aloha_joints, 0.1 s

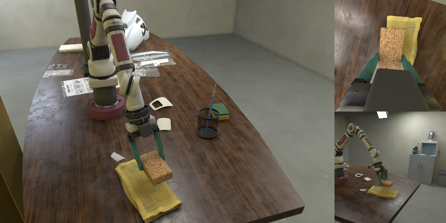R joints 81 40 99 8 30 -24, 103 -477 75, 16 -25 -96, -97 -23 -10, 63. Camera -9 -1053 603, 23 82 -52, 96 -27 0
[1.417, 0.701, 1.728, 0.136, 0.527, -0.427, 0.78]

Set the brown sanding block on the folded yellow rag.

[1.483, 0.731, 1.738, 0.191, 0.496, -0.547, 0.71]
